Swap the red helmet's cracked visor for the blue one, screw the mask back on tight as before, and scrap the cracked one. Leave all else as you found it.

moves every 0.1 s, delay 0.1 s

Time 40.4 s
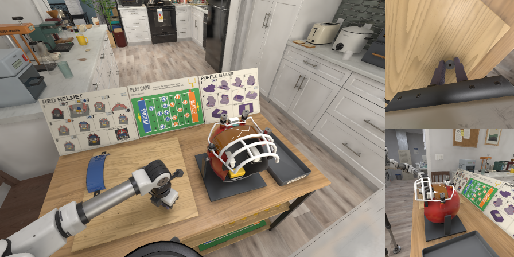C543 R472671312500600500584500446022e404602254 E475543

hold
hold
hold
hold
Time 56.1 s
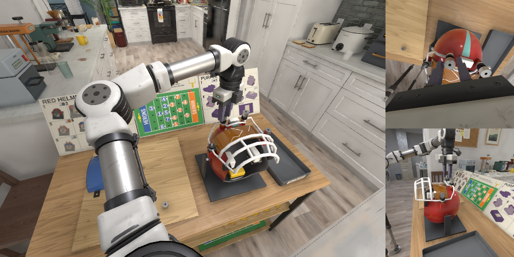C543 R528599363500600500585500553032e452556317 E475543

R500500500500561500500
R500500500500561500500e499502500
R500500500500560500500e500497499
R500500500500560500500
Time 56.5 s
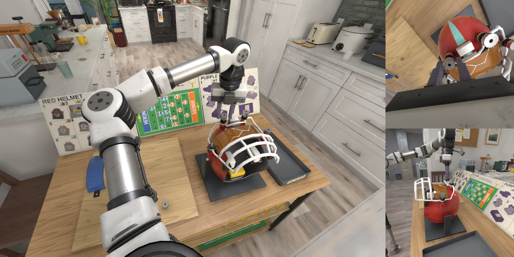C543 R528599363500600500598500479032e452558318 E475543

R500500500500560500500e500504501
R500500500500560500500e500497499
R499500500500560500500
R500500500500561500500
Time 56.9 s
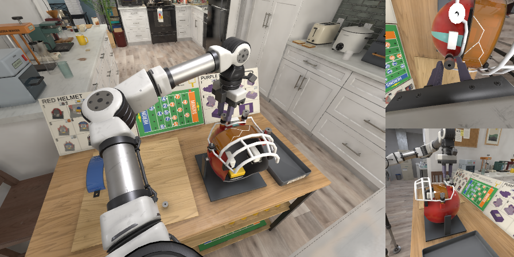C543 R528599363500600500548500412032e452558318 E475543

R500501500500561500500e499498499
R500500500500560500500
R500499500500560500500
R500500500500560500500e501502501
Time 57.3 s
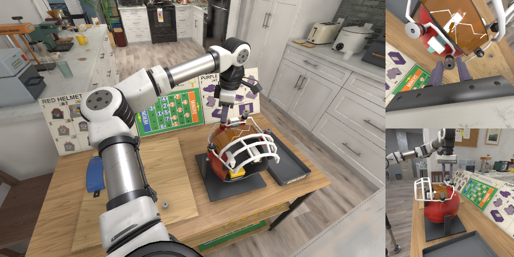C543 R528599363500600500464500407032e452558318 E475543

R500501501500560501500e500494498
R500500500500560501500
R500499500500561500500
R500500500499561500500e499498499
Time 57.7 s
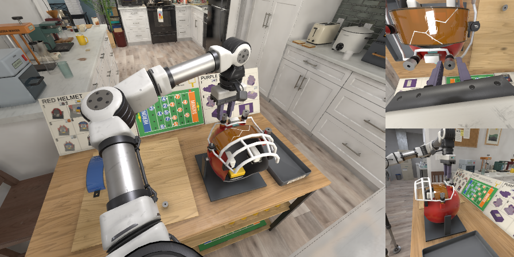C543 R528599363500600500406500466032e452558318 E475543

R500501500499560500468
R500500500500560500500
R500500500500556500500
R500500500500536500500
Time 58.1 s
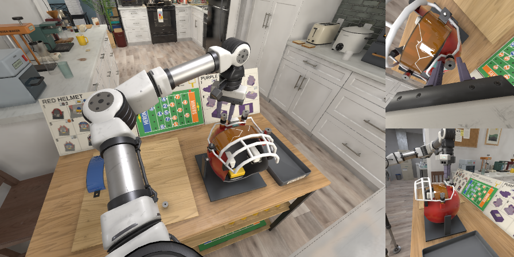C543 R528599363500600500419500559032e452561319 E475543

R500500500500515500500
hold
hold
hold
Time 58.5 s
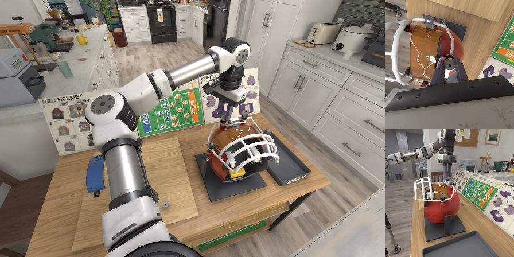C543 R528599363500600500434500575024e452561319 E475543

hold
R500500499500476500500
R500500499500452500500
R500500499500440500500e499485495
R500500500500439500500
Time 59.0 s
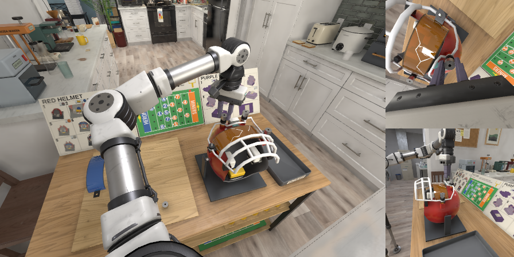C543 R528599363500600500409500541024e452560319 E475543

R500500500500439500500
R500500500500440500500
R500499500500440500500
R500499500500440500500
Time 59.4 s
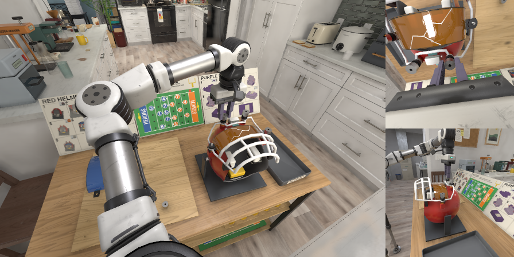C543 R528599363500600500410500457024e452553317 E475543

R500499500500439500500
R500499500500439500500e501491497
R500499499500440500500e500497499
R500499499500440500500
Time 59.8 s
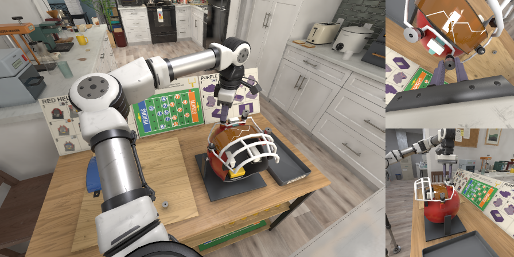C543 R528599363500600500475500403024e452548315 E475543

R500499499500440500500e500500500
R500499499500439500500e500500500
R500499499500440500500e500505502
R500499499500440500500e500502501
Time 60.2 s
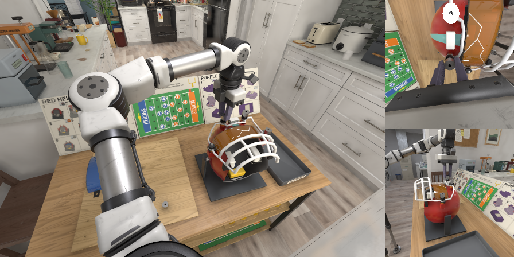C543 R528599363500600500557500418024e452548315 E475543

R500499499500440500500
R500499499500439500500e500500500
R500499499500439500500
R500499499500440500500e500502501
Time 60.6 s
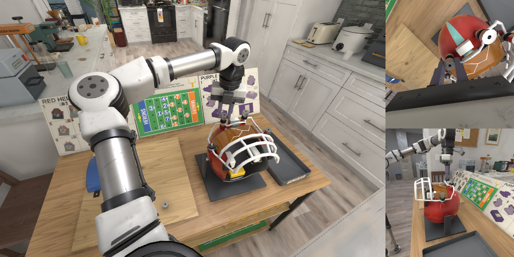C543 R528599363500600500600500491024e452548315 E475543

R500499499500440500500e500502501
R500499499500440500500
R500499499500440500500e500500500
R500499499500440500510e500500500
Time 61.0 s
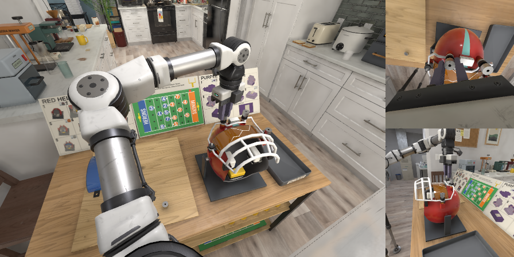C543 R528599363500600500564500577024e452547315 E475543

R501499499500439500508
R501499499500443500500
R501499499500464500500
R499500500500486500500
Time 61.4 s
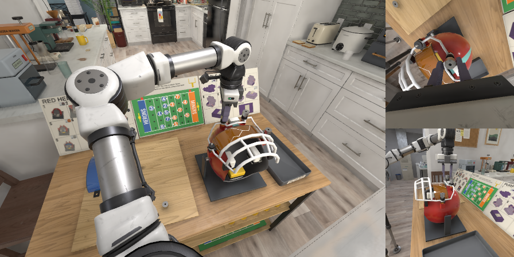C543 R528599363500600500499500600032e453545314 E475543

hold
hold
hold
hold
R500500501500524500500
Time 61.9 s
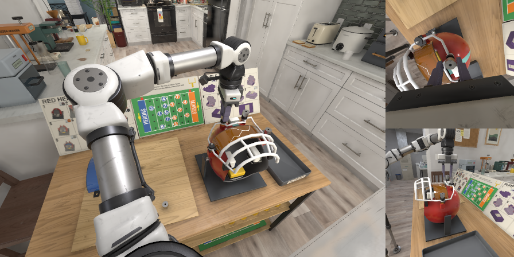C543 R528599363500600500494500600032e453543313 E475543

R500500501500548500500
R501501500500559500500e497519507
R500501500500560500500
R500501500500560500500
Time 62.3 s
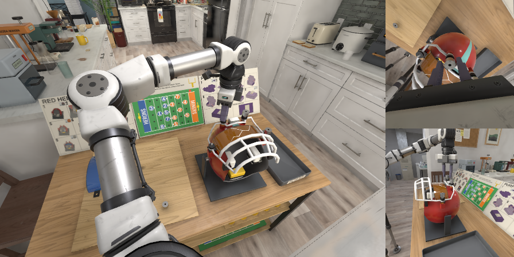C543 R528599363500600500546500589032e453548315 E475543

R500500500500560500500
R500500499500560500500
R500500500500561500500
R500500500500561500500
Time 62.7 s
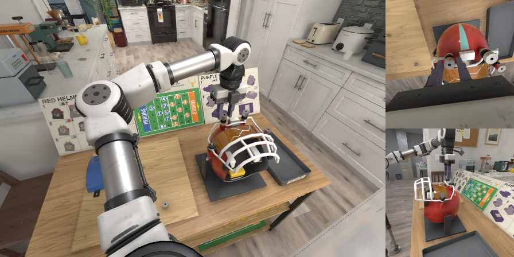C543 R528599363500600500597500523032e452554317 E475543

R500500500500560500500
R500500500500560500500e500503501
R500500500500560500500
R499500500500560500500
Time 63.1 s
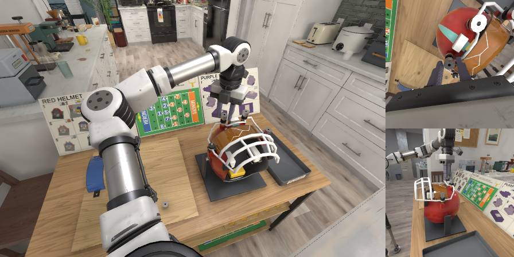C543 R528599363500600500580500440032e452558318 E475543

R500501500500560500500e499498499
R500501500500561500500e500492498
R500499500500561501500
R500500500500560500500
